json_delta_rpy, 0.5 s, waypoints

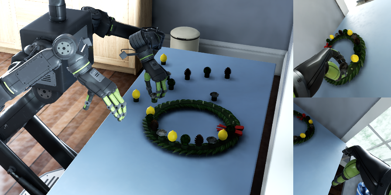R 382 -412 1076, 0 0 -100, 100 0 0, 96, tips 15 -12 123, 21 106 124, 4 106 125, -13 107 122, -28 104 102. L 395 49 888, 0 0 -100, -88 47 0, 27, tips 15 -27 124, 24 -69 125, 5 -70 125, -10 -43 56, -22 -42 51. Base. Camera 847 -1455 1775, -26 83 -50, 95 31 2

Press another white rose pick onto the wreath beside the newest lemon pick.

{"right": {"position": {"x": 0.0, "y": -0.1, "z": -0.1}, "rotation": {"roll": -0.1, "pitch": 0.0, "yaw": 0.0}}, "left": {"position": {"x": 1.2, "y": -4.0, "z": -38.8}, "rotation": {"roll": 0.0, "pitch": 0.1, "yaw": -0.1}, "grip": 0.13, "thumb": {"thumb_x": 2.3, "thumb_y": -26.0, "thumb_z": -9.0}, "index": {"index_x": -2.0, "index_y": 14.4, "index_z": -4.0}, "middle": {"middle_x": -0.1, "middle_y": 13.5, "middle_z": -4.8}, "ring": {"ring_x": -0.4, "ring_y": 0.5, "ring_z": -0.2}, "little": {"little_x": 0.4, "little_y": 0.0, "little_z": -0.1}}, "base": {"forward": 0.2, "left": -0.1, "turn_left": 0.0}}
